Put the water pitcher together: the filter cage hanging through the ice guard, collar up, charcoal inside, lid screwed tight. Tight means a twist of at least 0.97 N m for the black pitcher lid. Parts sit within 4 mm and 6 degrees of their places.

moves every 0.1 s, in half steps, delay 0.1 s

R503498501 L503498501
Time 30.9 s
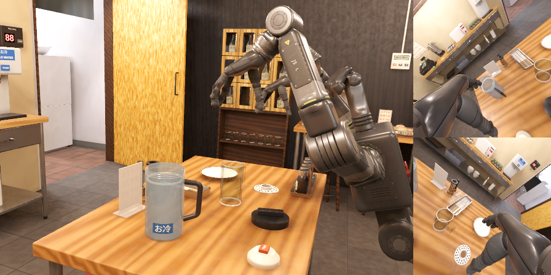C511 R560532569500600500409500542096t515488623i521606624m504606625r487607622l472604602e617503628 L520517474500600500590500457096t515512623i521394624m504394625r487393622l472396602e569535436

hold
Li501500500r500511501l500502501
Li502500500m501500500r500542494l502524507
Li502500500m502500500r502563467l506554496
Lr503551448l507561468
Ll505539455
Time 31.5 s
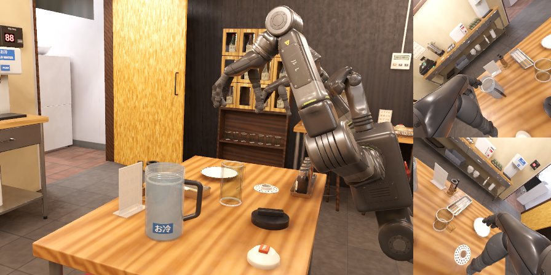C511 R560532569500600500409500542096t515488623i521606624m504606625r487607622l472604602e617503628 L520517474500600500590500457096t515512623i523395624m505394625r488449603l476437606e569535436

Ll501511465
Ll500499484
Lr500499495l500499494
Ll501500497
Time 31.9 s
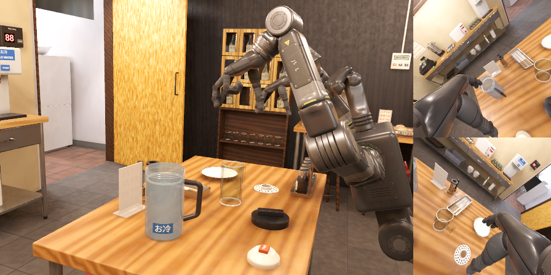C511 R560532569500600500409500542096t515488623i521606624m504606625r487607622l472604602e617503628 L520517474500600500591500457096t515512623i523394624m506394625r490460570l478461562e569535436

Ri501500500r500489501l500498501
Ri502500500m501500500r500458494l502476507 Lr500500499
Ri502500500m502500500r502437467l506446496
Rm502500500r503449447l507439468
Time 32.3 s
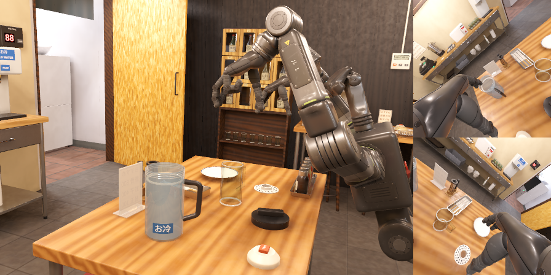C511 R560532569500600500409500542096t515488623i522605624m504606625r487577620l473589608e617503628 L520517474500600500590500457096t515512623i523394624m506394625r490460566l479461560e569535436

Rr502477457l505461455
Rl501489465
Rr500500496l500501484
Rr500500498l500501494
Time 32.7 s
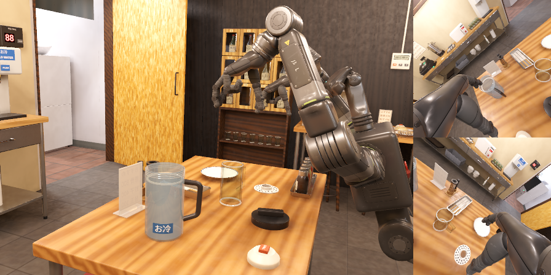C511 R560532569500600500409500543096t515488623i523606624m506606625r490540571l478538564e617503628 L520517474500600500590500457096t515512623i523394624m506394625r490460566l479461560e569535436

R504492500r500500495l501500497 L504490500
R506480499501500502500r500500498e497492497 L508478498501500502500e504486498
R508466498r500500498e498478496 L511464499e507472497
R510454498r500500499e504464494 L511454499e506460495
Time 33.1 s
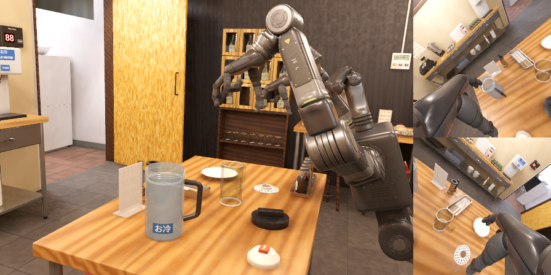C511 R560529569500600500409500543096t515488623i523606624m506606625r490540568l479539560e617501627 L520515473500600500590500457096t515512623i523394624m506394625r490460566l479461560e570531436

R508448498501500502500e506460493 L508448498e503454501
R504440500e508456490 L504440500501500502500e499448507
R501446502e509458491 L501446502e499454507
R502454504e509460491 L501452502e500458504
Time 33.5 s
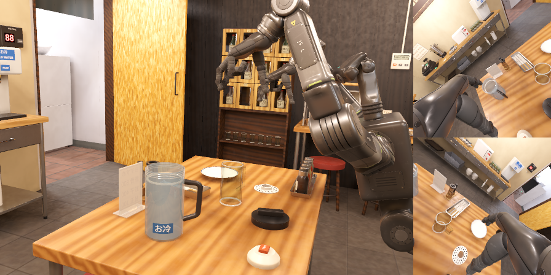C511 R562518568499600501409498542096t515488623i523606624m506606625r490540567l479539560e619492626 L522503473499600501590502457096t515512623i523394624m506394625r490460566l479461560e570521437

R503462501e508462494 L503460501e503462501
R503458501e508460494 L503458501e503460501
R503456501e510458493 L503456501498500501500e503458501
R503456501e510458493 L502454504e503454503
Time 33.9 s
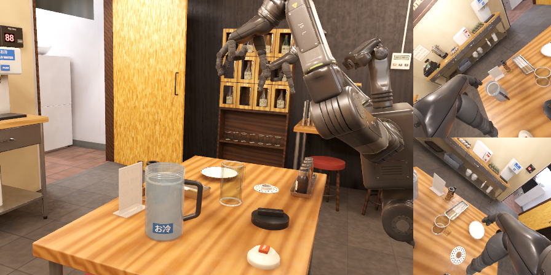C511 R562509568499600501409499542096t515488623i523606624m506606625r490540567l479539560e621483625 L521495473499600501590501457096t515512623i523394624m506394625r490460566l479461560e571512437

R502458504e508460494 L502456504e503456503
R500458504e507460492 L501458502e503460503
R499458503e507460492 L501458502e502460504
R501460502e507460492 L501458502e502460504
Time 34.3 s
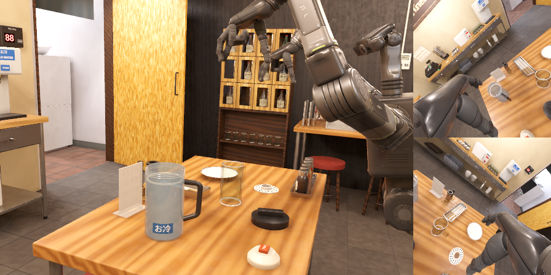C511 R561501569499600501410499543096t515488623i523606624m506606625r490540567l479539560e623475624 L521486473499600500590501457096t515512623i523394624m506394625r490460566l479461560e571504438

R503458501e507460492 L501456502500500500500e503458505
R501462502497500499500e506464493 L501460502e502462504
R499462503e504464494 L500462504499500498500e502462504
R499468503e502466495 L500468504e504464498
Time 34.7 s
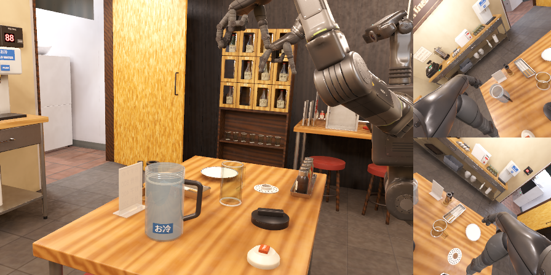C511 R561493569500600500409500542096t515488623i523606624m506606625r490540567l479539560e625467623 L521478473499600501590501457096t515512623i523394624m506394625r490460566l479461560e572495439

R501478502e501472497 L500476504e506474495
R502492504e497488497 L501490502
R502498504500500500500
L501498502
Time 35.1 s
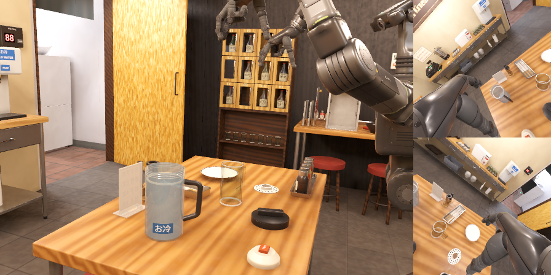C511 R560490569500600500409500542096t515488623i523606624m506606625r490540567l479539560e624464623 L520475474500600500590500457096t515512623i523394624m506394625r490460566l479461560e572492438

R503494501
hold
hold
R504518505t500505501i500492501m500495500e505498506 L505508506
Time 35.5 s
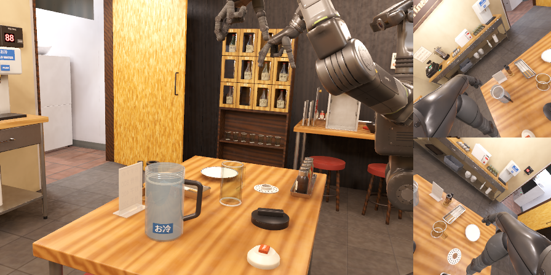C511 R560489569500600500409500542096t515488623i523606624m506606625r490540567l479539560e625464623 L520475474500600500590500457096t515512623i523394624m506394625r490460566l479461560e572492439

R504542509500498500500t500510501i500486501m500489500e509500515 L505522515500498500500e510510484
R506552513500496500500t500511501i501486501m500488500e507508521 L502538523e512518479
R506556513500496500500t500513500i501489500m500488500 L503546530500496500500
R505574515500496500500t500512500i500489500m500488500 L502564539500494500500
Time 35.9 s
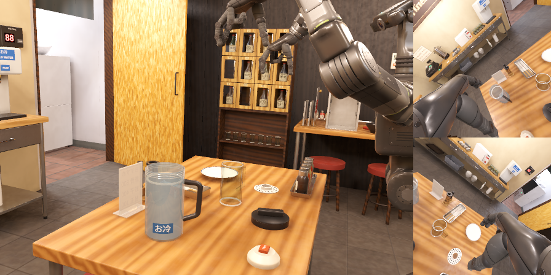C511 R561498571500600500409500541080t515498624i524591626m506595625r490540567l479539560e626466627 L520481477500600500591500458096t515512623i523394624m506394625r490460566l479461560e574495435

R505594520500494500500t500512500i500496500m500488500 L503576545500494500500
R506606522500494500500t500506500i500496500m500495500 L503584549500494500500
R506606522500492500500t500505500i500497500m500496500 L502584552500494500500
R507604521500492500500t500507500i500495500m500497500r500501499l500500499e488562536 L503584549500494500500
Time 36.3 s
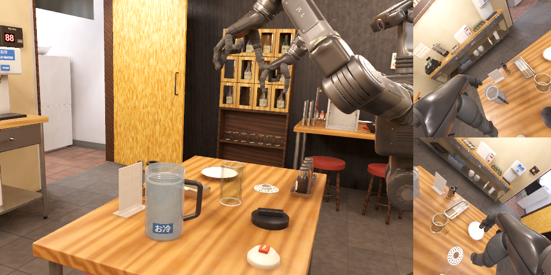C511 R561518574500600500407500537058t515511624i524583626m506583625r490540567l479539560e624476635 L520497486500600499593500463096t515512623i523394624m506394625r490460566l479461560e576503432

R507604521500494500500t500501500i500499500m500498500 L504582547500494500500
R507608521500494500500t500506500i500496500m500496500 L503572540
R506606522498494501500t500498500i500501500m501500500 L502556532503496501500
R506606522498494501500l500500501 L503542525
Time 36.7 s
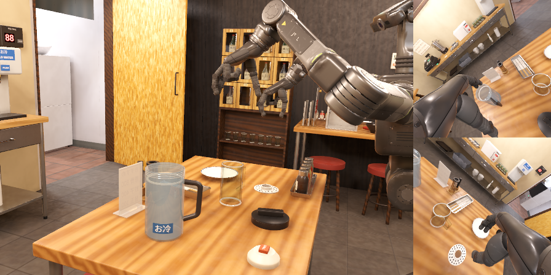C511 R562541579500600500405500532049t515516624i524579626m506580625r490540566l479539559e623489642 L520514495500600499594499466096t515512623i523394624m506394625r490460566l479461560e577507430

R506606522500494500500i500502500m500501500 L503530521500498500500
R507606521500492500500 L503514512
R506606522500494500500
R505604520501494502500
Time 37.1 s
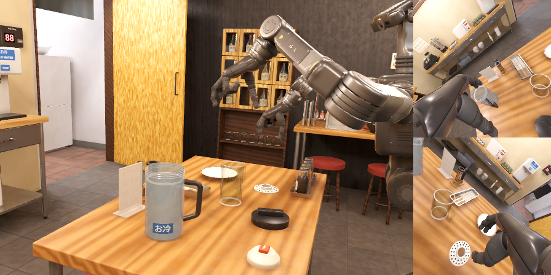C511 R562561582501600500404501528053t515513624i524581626m506581625r490541566l478539560e623498645 L520520498500600500595499467096t515512623i523394624m506394625r490460566l479461560e576508430

R505606520501494502500
R507606521500492500500
R507602521498494501500
R506584517498496501500
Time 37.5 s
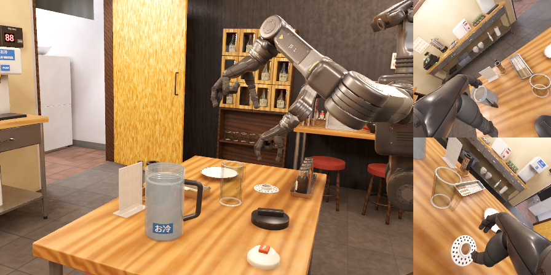C511 R563586587501600500403501523053t515513624i524581626m506581625r490541566l478539560e624515648 L520519498500600500594499467096t515512623i523394624m506394625r490460566l479461560e576508430

R504564514501496502500
R503552512501496502500
R505548511
R503528507 L503498501
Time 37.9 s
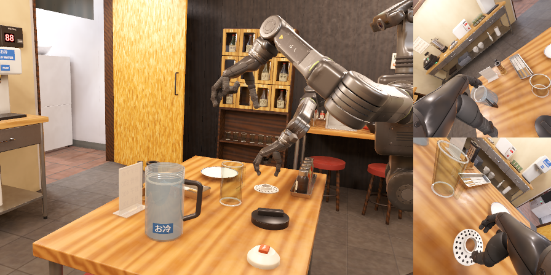C511 R564600589500600500402500520053t515513624i524581626m506581625r490541566l478539560e625523649 L520519498500600500594499467096t515512623i523394624m506394625r490460566l479461560e576508430

R502510504
hold
R502498499500498500500
hold
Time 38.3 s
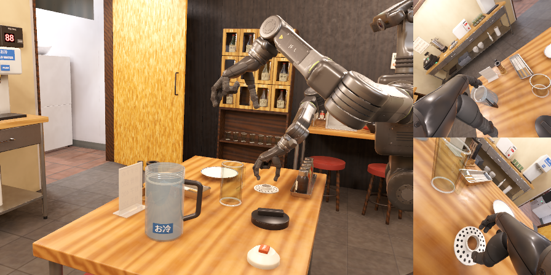C511 R564603590500600500402500520053t515513624i524581626m506581625r490541566l478539560e625524649 L520520498500600500594499467096t515512623i523394624m506394625r490460566l479461560e576508430

hold
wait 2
R503496503 L505494502
hold
R503496501
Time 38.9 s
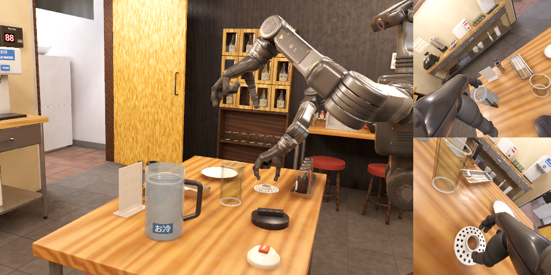C511 R564603590500600500402500519053t515513624i524581626m506581625r490541566l478539560e625523649 L520519499500600500594499467096t515512623i523394624m506394625r490460566l479461560e576508430

L503496503
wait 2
R503506501
R503514501
R501526502
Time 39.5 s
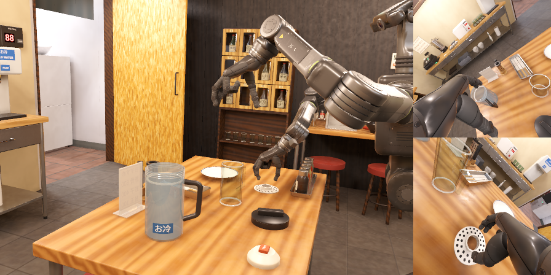C511 R564604590500600500402500519053t515513624i524581626m506581625r490541566l478539560e625524649 L520519499500600500594499467096t515512623i523394624m506394625r490460566l479461560e576508430

R498532501e494516492
R500530500
R503520501t500503500i500497500m500497500
R503510501t500505500i500495500m500495500
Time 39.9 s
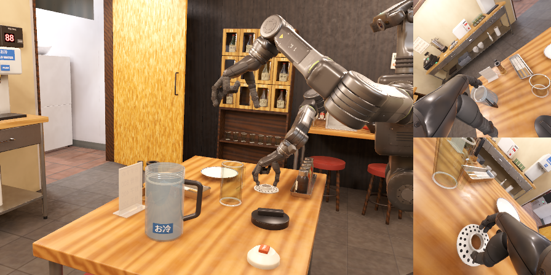C511 R564610590500600500402500519053t515513624i524581626m506581625r490541566l478539560e624528648 L520519499500600500594499467096t515512623i523394624m506394625r490460566l479461560e576508430

R503502501498496501500t500505500i500495500m500495500
Rt500505500i500494500m500495500
R501498502500494500500t500504500i500494500m500495500
Rt499500500i500494500m500495500
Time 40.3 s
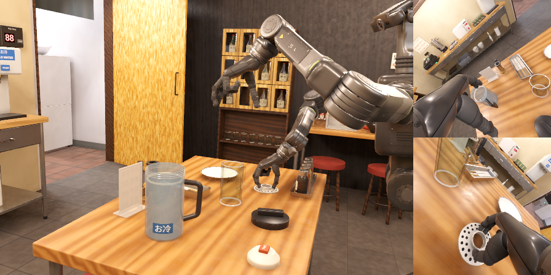C511 R564611590500600500402500517042t515518624i524575626m506575625r490541566l478539560e625528648 L520519499500600500594499467096t515512623i523394624m506394625r490460566l479461560e576508430

R501496502501496502500t500503499i500498499m500499499
R503498501501494502500t501512498i499495499m500496499r500500498l501501498
R503498501500494500500t502521496i499493498m500494498r500500497
R503498501500494500500t502521496i499491498m500492498l501500497
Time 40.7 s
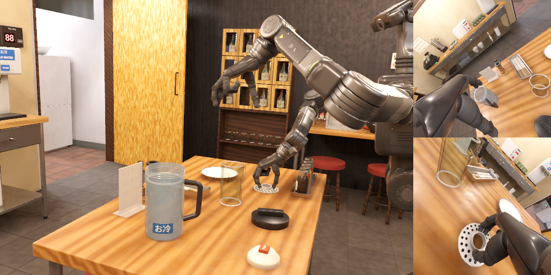C511 R564611590500600500401500513040t515518624i524573625m506573625r490541565l479539559e625527648 L520519499500600500594499467096t515512623i523394624m506394625r490460566l479461560e576508430

R503496501500496500500t502521496i499489498m500490497r500500497l501500497
R503498501500496500500i498488498r500500497
R502496499500496500500l500500498
R503486501r500500497l500500498
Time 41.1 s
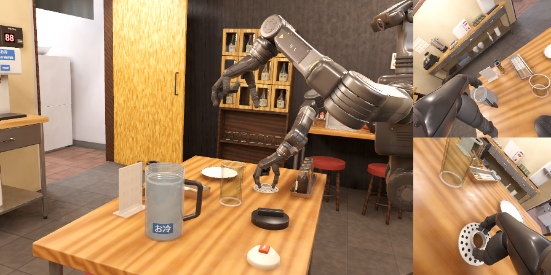C511 R564611590500600500401500510038t515520624i524573626m506573625r490540561l479540556e625527649 L520519499500600500594499467096t515512623i523394624m506394625r490460566l479461560e576508430

R502470504
R500446513498506501500t501520495r500501497l500501498
R494424525497514499500
R491416542497526497500
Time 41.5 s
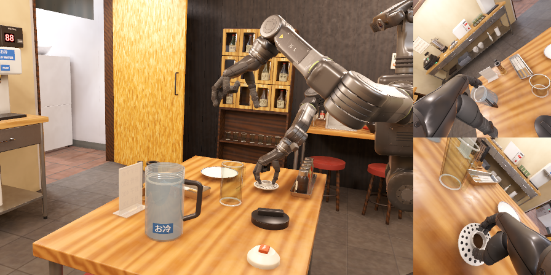C511 R563603592500600500401500512038t515520624i524573626m506573625r490541558l479540553e627520651 L520519499500600500594499467096t515512623i523394624m506394625r490460566l479461560e576508430

R487416557496536495500r500501498l500501498
R485420562496538495500
R484418565497538495500
R486420564497540495500r499501499e515450508
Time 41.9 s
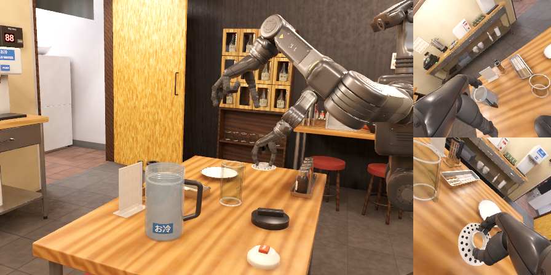C511 R560586603502600496407503536038t515520624i524573626m506573625r490542556l478541551e631510655 L520519499500600500594499467096t515512623i523394624m506394625r490460566l479461560e576508430

R486418564497540495500e510452502
R486418564497540493500e509454500
R486418564497540493500
R487426557499536494500
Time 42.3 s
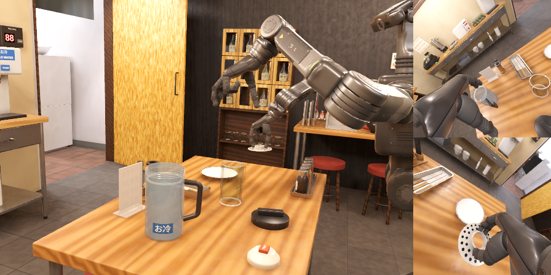C511 R557569616505600493421509561038t515520624i524573626m506573625r490542556l478541551e634501655 L520519499500600500594499467096t515512623i523394624m506394625r490460566l479461560e576508430

R488436550500530496500
R492450539500524496500
R494464529498518496500
R499480516
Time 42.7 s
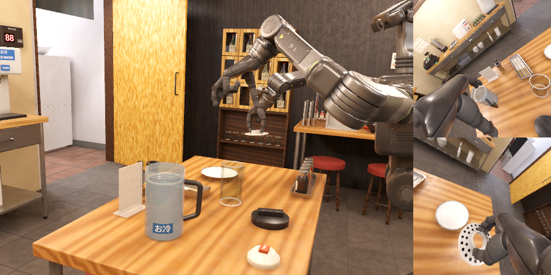C511 R554558626507599491436512576038t515520624i524573626m506573625r490542556l478541551e633496654 L520519499500600500594499467096t515512623i523394624m506394625r490460566l479461560e576508430

hold
hold
R503498501
hold
B501501503
